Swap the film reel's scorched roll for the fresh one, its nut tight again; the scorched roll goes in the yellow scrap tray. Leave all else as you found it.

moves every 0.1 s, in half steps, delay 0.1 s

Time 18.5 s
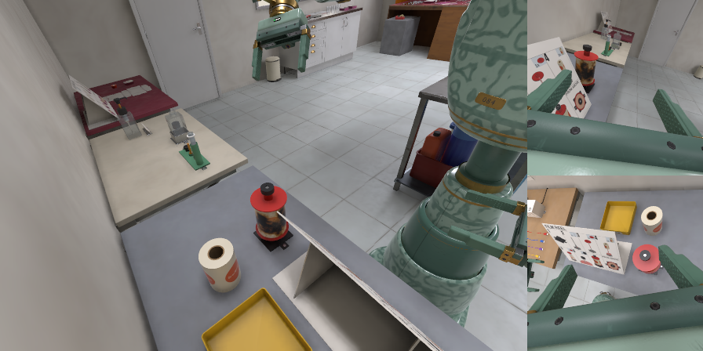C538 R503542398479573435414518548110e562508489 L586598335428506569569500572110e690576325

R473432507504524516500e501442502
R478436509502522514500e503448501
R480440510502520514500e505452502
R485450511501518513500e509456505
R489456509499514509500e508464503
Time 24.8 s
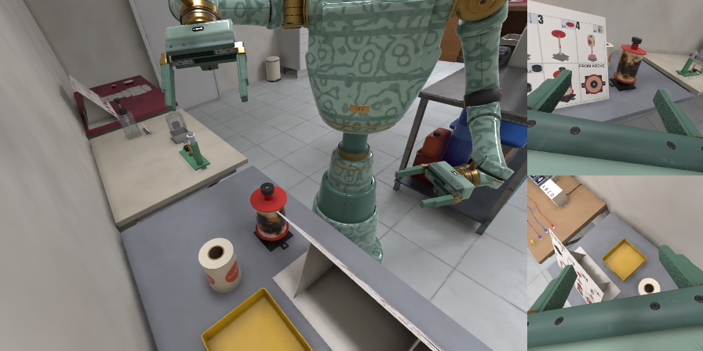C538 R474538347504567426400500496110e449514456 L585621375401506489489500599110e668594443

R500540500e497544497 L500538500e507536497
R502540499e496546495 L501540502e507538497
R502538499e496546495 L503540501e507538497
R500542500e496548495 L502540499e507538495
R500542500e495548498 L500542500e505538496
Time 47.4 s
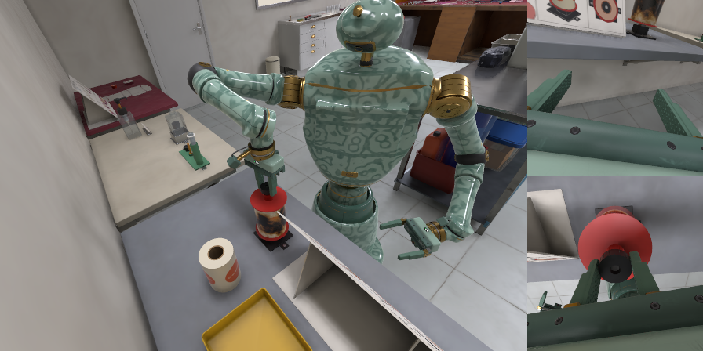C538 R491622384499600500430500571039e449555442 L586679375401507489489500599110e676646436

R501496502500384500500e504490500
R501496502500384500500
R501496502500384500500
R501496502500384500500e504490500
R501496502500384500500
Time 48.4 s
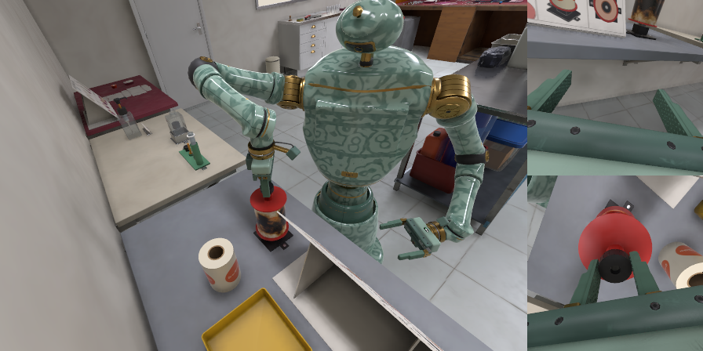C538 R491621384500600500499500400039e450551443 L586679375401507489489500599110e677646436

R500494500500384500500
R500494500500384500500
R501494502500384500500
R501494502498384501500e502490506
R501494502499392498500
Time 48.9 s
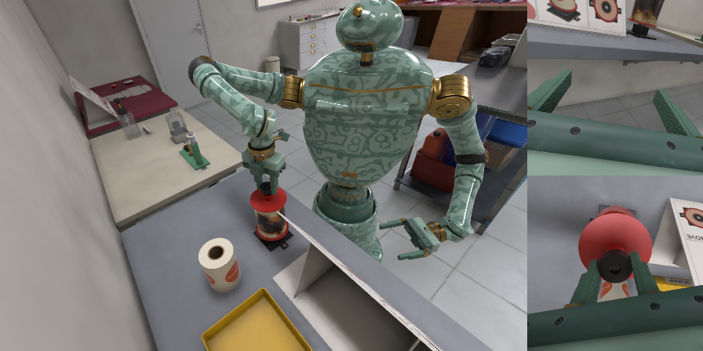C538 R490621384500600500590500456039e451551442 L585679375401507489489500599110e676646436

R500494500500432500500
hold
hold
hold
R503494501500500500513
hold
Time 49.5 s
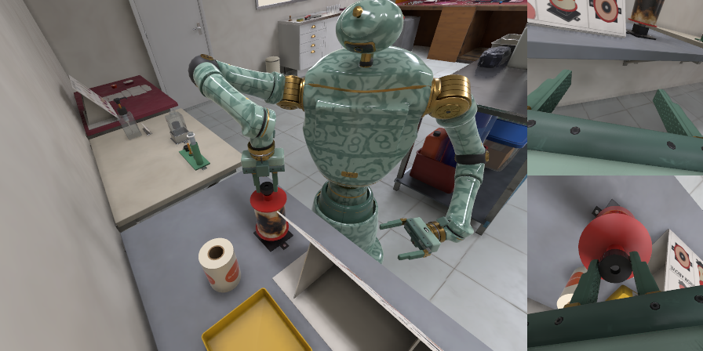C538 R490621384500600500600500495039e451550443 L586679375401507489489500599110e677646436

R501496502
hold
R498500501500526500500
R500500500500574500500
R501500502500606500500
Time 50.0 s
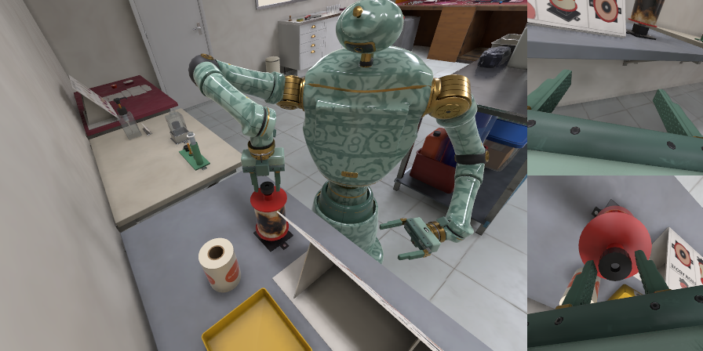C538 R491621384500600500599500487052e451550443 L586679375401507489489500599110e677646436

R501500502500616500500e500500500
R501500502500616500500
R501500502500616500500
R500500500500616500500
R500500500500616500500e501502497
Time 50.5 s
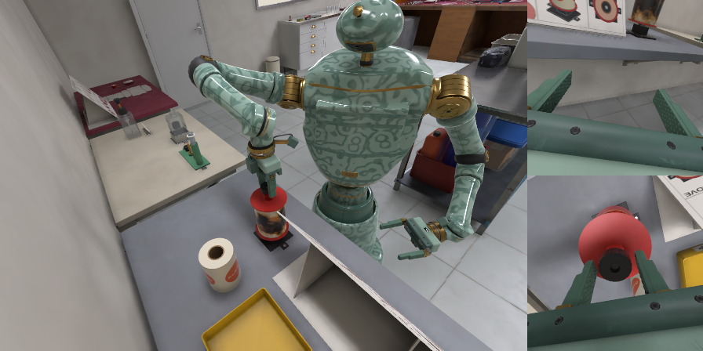C538 R491621384500600500536500407052e451551443 L586679375401506489489500599110e676646436

R500500500500616500500
R501498502500616500500
R501500502500616500500
R500500500500616500500
R500500500500616500500e500500500
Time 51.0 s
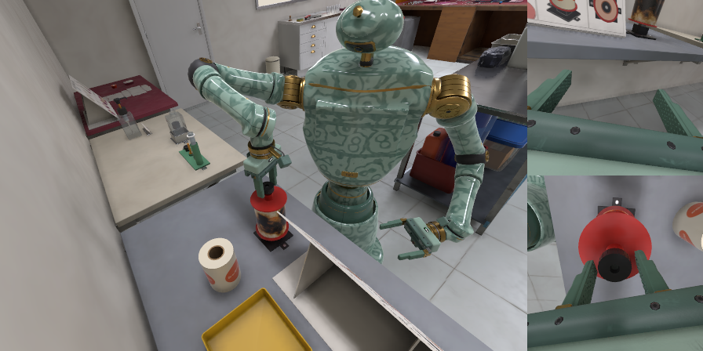C538 R491621384500600500440500420052e450552443 L586679375401507489489500599110e676646436

R500500500500614500500
R501498502500616500500
R499500503500616500500
R500500500500616500500
R501500502502616499500e500500500
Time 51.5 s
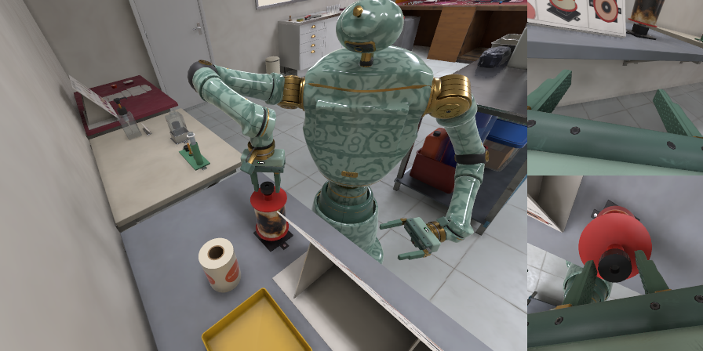C538 R491621384500600500402500520052e449554443 L586679375401507489489500599110e676646436

R501500502502616499500
R500498500501616502500
R500500500501616502500
R500500500500616500500
R501500502500588500500
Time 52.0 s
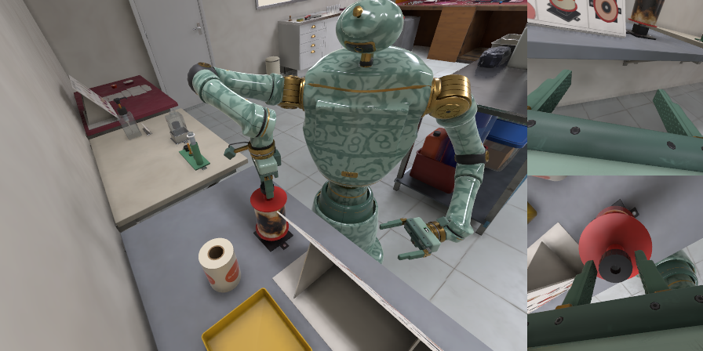C538 R491621384499600500486500599052e449556442 L586679375401507489489500599110e677646436

R501498502500540500500
hold
hold
R500500500500500500500
hold
hold
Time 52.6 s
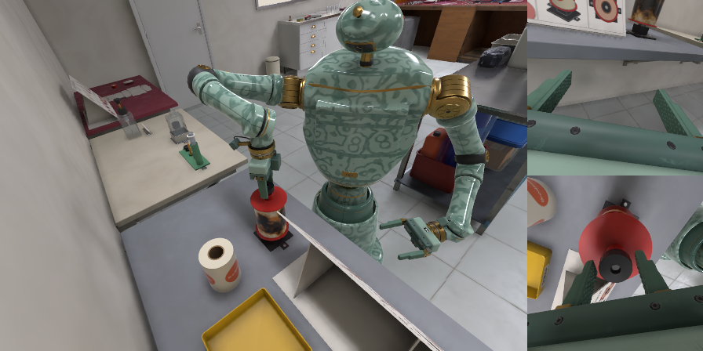C538 R491621384499600500527500596052e448557442 L586679375401507489489500599110e677646436

R501498502500500500460
R501498502500500500460
R500500500500500500460
R500500500500500500490
R500500500500472500490
R500500500500424500490
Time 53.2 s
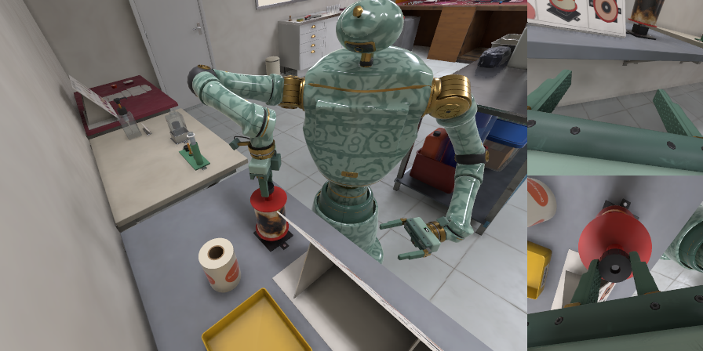C538 R491621384500600500527500596038e448557442 L586679375401507489489500599110e677646436

R500498500500394500500e504488500
R500498500500386500500
R501498502500384500500
R501498502499384498500
R501498502499384498500e503490503
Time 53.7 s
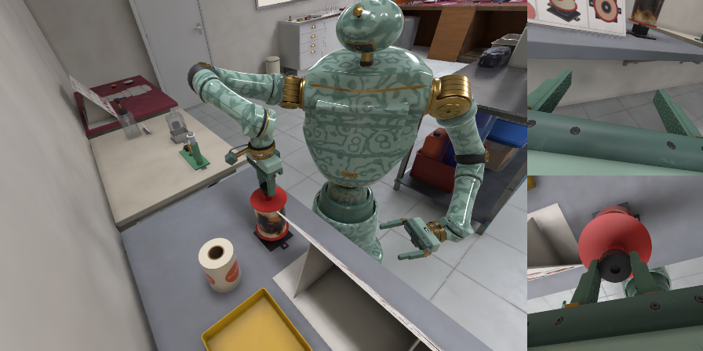C538 R491621384499600500438499578038e449555442 L586679375401507489489500599110e677646436

R500498500500384500500
R500498500500384500500
R500498500499384498500
R501498502499384498500
R501498502499384498500e503490503
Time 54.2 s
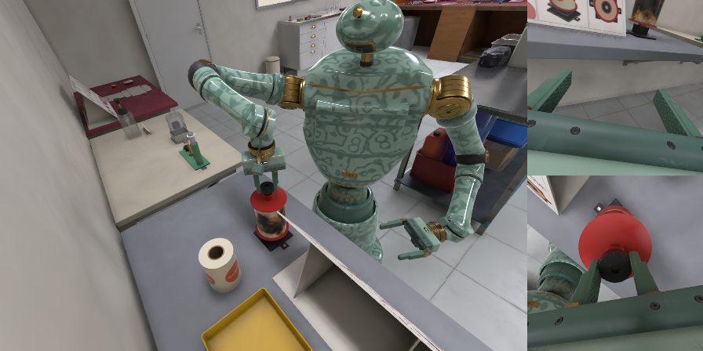C538 R491621384499600500401499489038e450553442 L586679375401507489489500599110e677646436

R501496502500384500500
R501496502500384500500
R500496500499384498500
R500496500499384498500
R501496502500386500500e504490500
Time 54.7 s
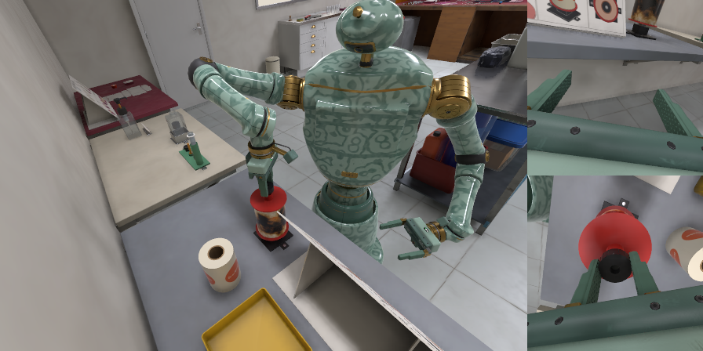C538 R490621384500600500478500403038e450552443 L586679375401507489489500599110e677646436

R501496502500384500500
R501496502500384500500
R500496500500384500500
R500496500500384500500
R501494502500382500500e503490503
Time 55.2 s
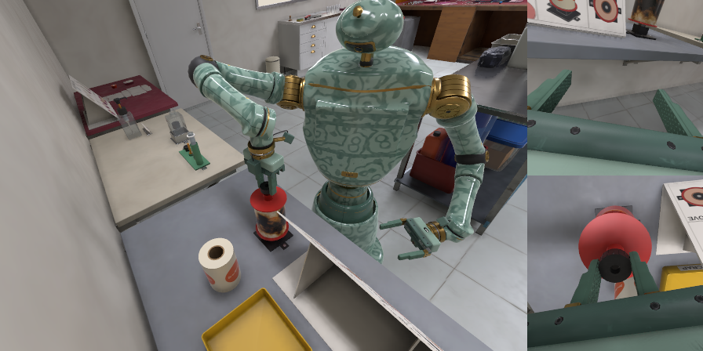C538 R490621384500600500577500437038e451550443 L586679375401507489489500599110e677646436

R501494502500410500500
R503496501500458500500
hold
R500496500
hold
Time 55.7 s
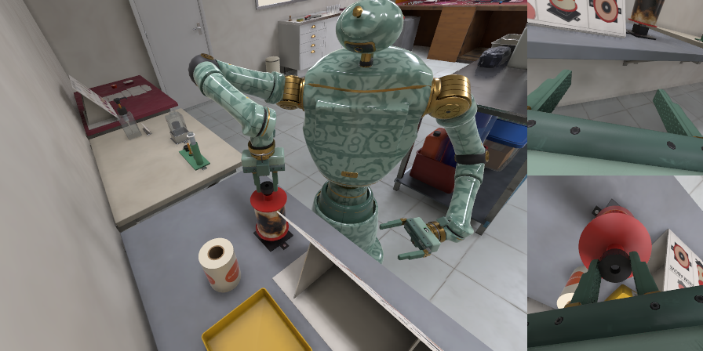C538 R491621384499600500600501495038e451549443 L586679375401507489489500599110e677646436

hold
R501496502500500500514
hold
hold
hold
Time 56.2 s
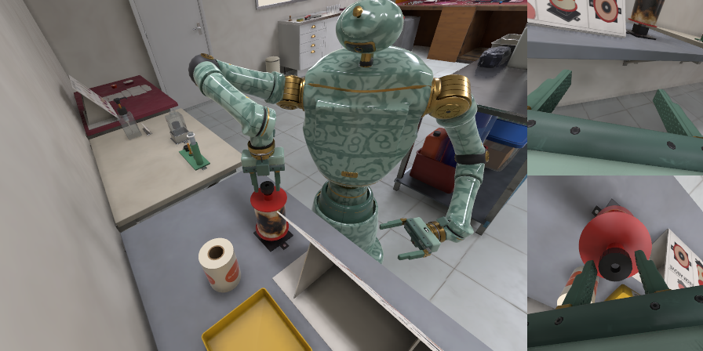C538 R491620384500600500600500495052e451549443 L586679375401507489489500599110e677646436

R500500500500508500500
R500500500500550500500
R501498502500594500500
R501500502500612500500
R501500502500616500500e500500500
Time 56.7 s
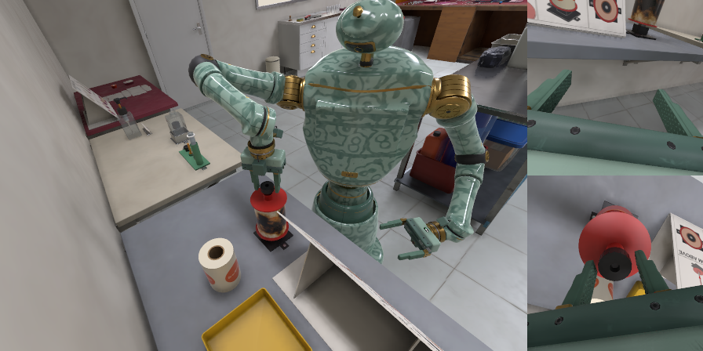C538 R491620384500600500591500459052e451550443 L586679375401507489489500599110e677646436

R500500500500616500500
R500498500500616500500
R501500502500616500500
R501500502500616500500e501502497
R500500500500616500500
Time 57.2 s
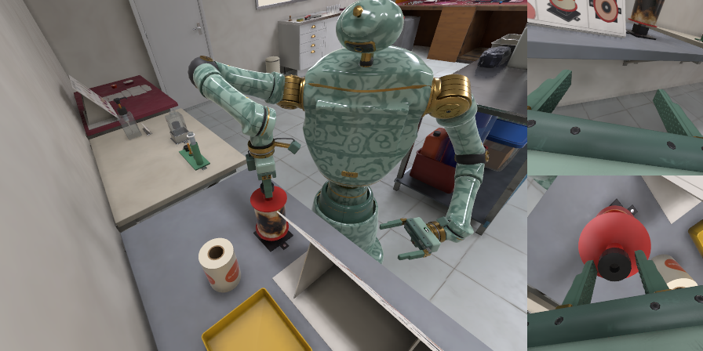C538 R491620384499600500503500400052e450551443 L586679375401507489489500599110e676646436

R500500500500616500500
R498500501500616500500
R501498502500616500500e498504501
R501500502500616500500
R500500500500616500500
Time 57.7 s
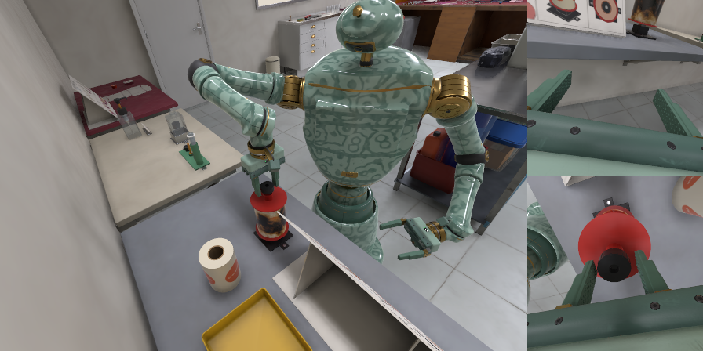C538 R490621384500600500417500445052e450552443 L586679375401507489489500599110e676646436

R500500500500616500500e500500500
R501500502500616500500
R501498502500616500500
R500500500500616500500
R500500500502614499500
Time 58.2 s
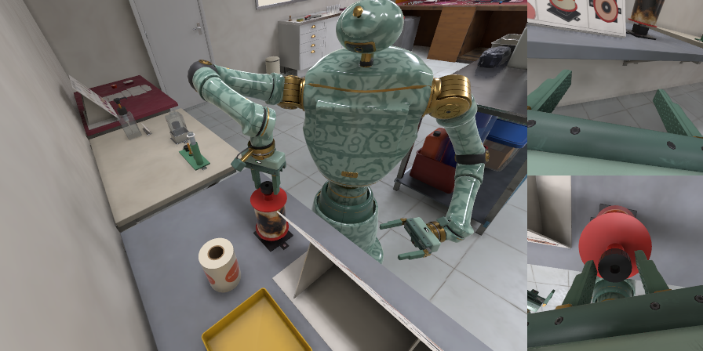C538 R491621384500600500420500561052e449554443 L586679375401507489489500599110e677646436

R500500500502616499500
R501500502501616502500e501500497
R501498502501608502500
R501498502500566500500
R500500500500520500500
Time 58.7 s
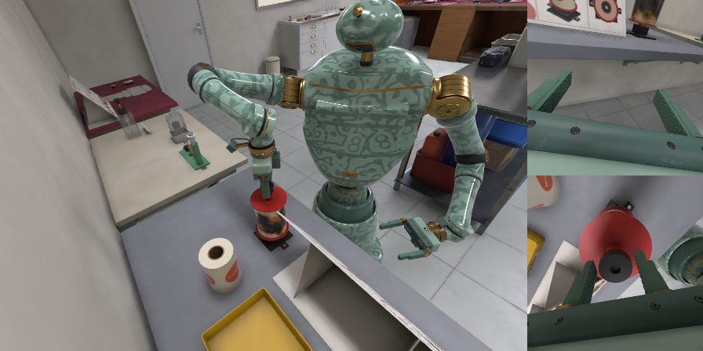C538 R491621384499600500518500598052e449555442 L586679375401507489489500599110e676646436

R500500500500502500500
hold
R501500502500500500460
R501500502500500500460
R500498500500500500460
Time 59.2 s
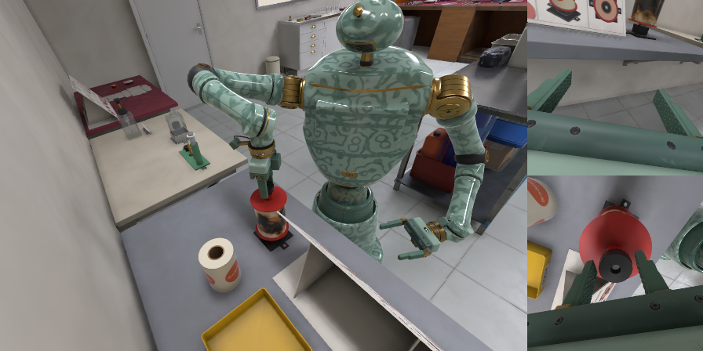C538 R491621384499600500527500596047e449556442 L586679375401507489489500599110e676646436

R500498500500500500490
R500498500500492500490
R500498500500450500490
R500498500500406500500
R501498502500386500500
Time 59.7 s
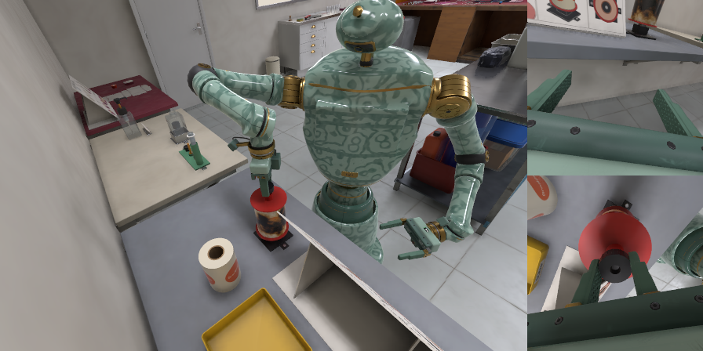C538 R491621384499600500510500599037e449556442 L586679375401507489489500599110e676646436

R501498502499384498500
R501498502499384498500e502488506
R500498500500384500500
R500498500498384501500
R500496500498384501500
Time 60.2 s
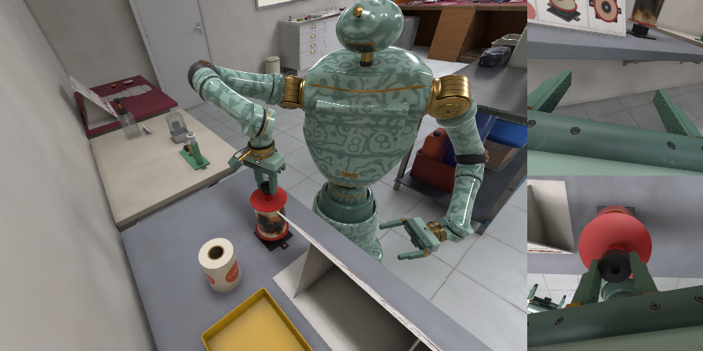C538 R491621384500600500416499554036e449554442 L586679375401507489489500599110e677646436

R500496500500384500500
R500496500499384498500e503490503
R501496502499384498500
R501496502498384501500
R501496502500384500500
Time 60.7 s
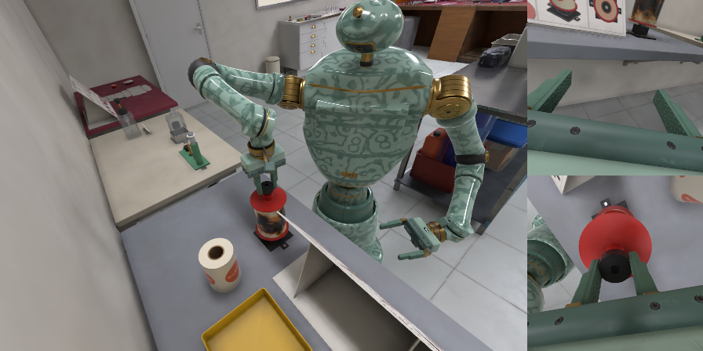C538 R491621384499600500415500447036e450552443 L586679375401507489489500599110e677646436

R500496500499386498500
R500496500499384498500e503490503
R501496502500384500500
R501496502500384500500
R500496500500384500500
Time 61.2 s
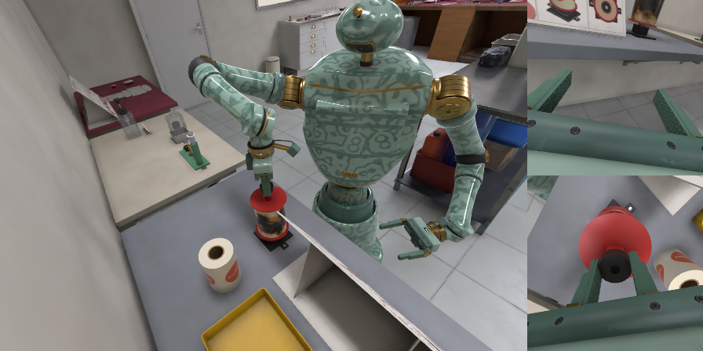C538 R491621384500600500511500401036e451551443 L586679375401507489489500599110e677646436

R500496500500384500500
R501498502500384500500
R501498502500384500500e503492501
R500498500500394500500
R500498500500434500500
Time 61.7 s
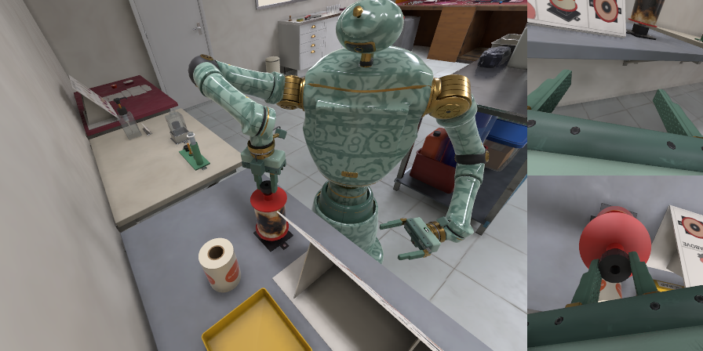C538 R491620384500600500594500467036e451550443 L586679375401507489489500599110e676646436

hold
hold
R501500502498500501500
hold
R500498500500500500500
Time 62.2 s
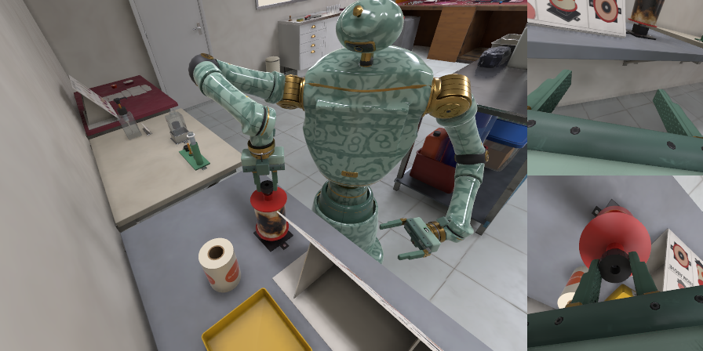C538 R491620384499600500600501495036e451549443 L586679375401506489489500599110e676646436

hold
R500496500 L498498501496500500460
R501484502 L488490503476504495460
R501468502 L474482504452506489460
R500458500 L463474504432508487500
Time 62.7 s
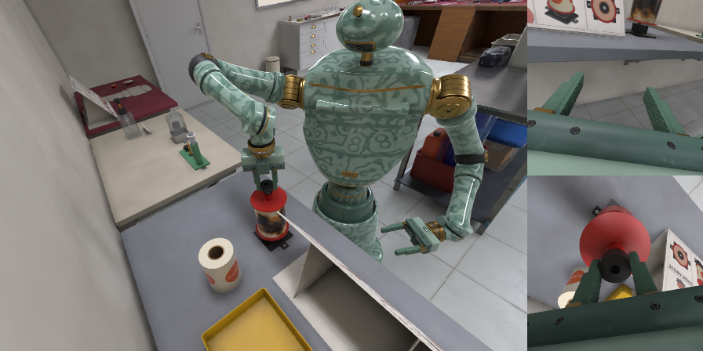C538 R491619384499600500600501495036e451549443 L585679375401507489489504599081e676646436

R496456502500504500500 L457468505420512485500
R474468504500520500500 L455466506418514484500
R447490507500540500500 L455468506418514484500
R422524510500560500500e471538534 L455468506416516485500
R408554514500574500500 L455466506418518484500
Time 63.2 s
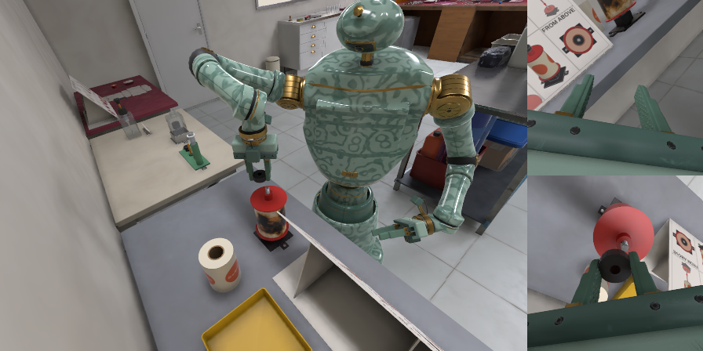C538 R485610385500600500598500479036e450547449 L573670376401515492505574568056e670650438

R410572522500580500500e464566543 L455466506419520486500e471518488
R418580532501582502500e467570546 L457466505419522486500e466518486
R431586543501582502500e470578549 L457468505419522486500
R445590551501580502500 L457468505419522488500
R456594557501580502500 L455468506419524488500
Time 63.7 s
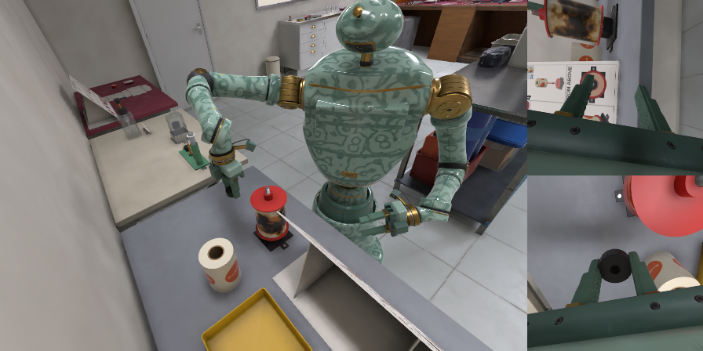C538 R461630392500600500556500417036e441566461 L560660377403523495524597491056e662655434

R464596560498578501500 L455466506420526490500e470512463
R465594562498578501500 L457466505420528490500e468510459
R466592559500574500500 L457466505420530490500e468506453
R477592544500554500500e501538530 L457466505420530490500e467504446
R488584524500530500500e500532506 L457468505422530489500e468502442
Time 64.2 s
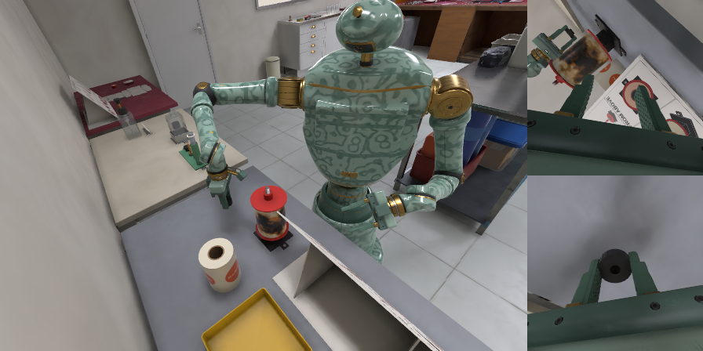C538 R450657409500600500484500401036e438580477 L547651379405531498520556420056e653657423

R496564510 L458466504423534491500e466498438
R499540503498502501500 L458466504423536491500
R500520500 L457466505423536491500
L457466505423536492500
L457466505424538494500e458480435
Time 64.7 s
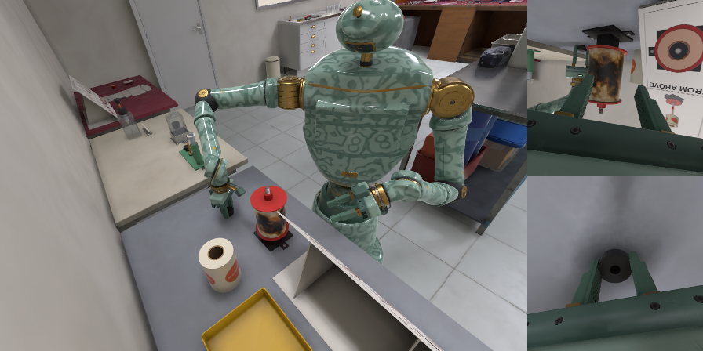C538 R449673412500600500471500404036e438585476 L535642380408539501491482402056e643656405

L456466503426540494500e454474435
L456466503426540494500e454466430
L457464505424542494500e455462432
L457464505427544495500e454458435
L457464505429544495500e453452439
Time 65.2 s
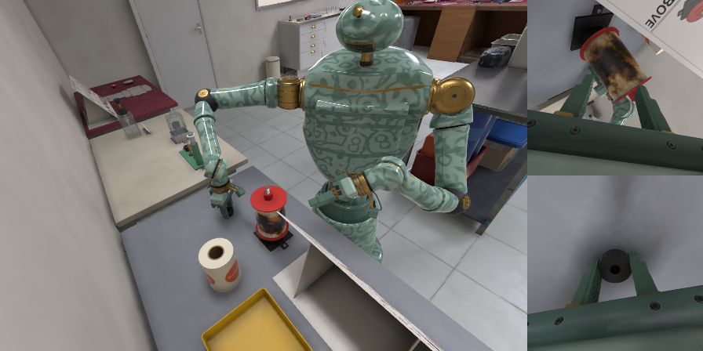C538 R449673412500600500471500404036e438585476 L523634381411546504461429442056e631648386

L457464505427546495500e451448444
L458464504428548497500
L458464504429548497500
L457464505430548498500
L457466505430550498500e451444470
